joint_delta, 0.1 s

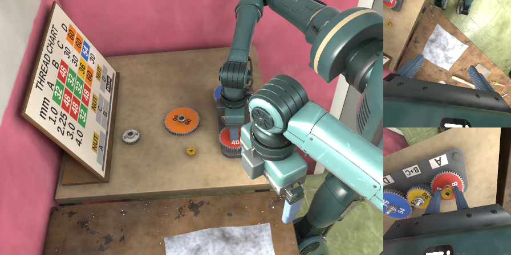R joints 30 89 -45 137 -102 80 -102, 280 -330 56, 0 0 -100, 49 87 0, 32. L joints 124 14 -92 83 -58 99 -109, 417 12 349, 0 0 -100, 0 100 0, 110. Torso joints 434. Base. Camera 665 317 979, -24 -59 -77, -89 45 -7

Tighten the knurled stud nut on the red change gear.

R499498502499501502504487
